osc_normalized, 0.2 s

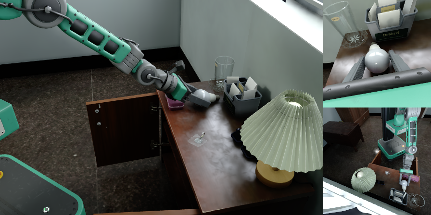R 720 -374 445, 64 -51 -57, -62 -78 0, 64. Camera -162 -774 1110, 67 44 -59, 54 -84 -1

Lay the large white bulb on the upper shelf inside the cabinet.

[0.002, -0.002, -0.001, 0.000, 0.000, 0.000, -0.04]
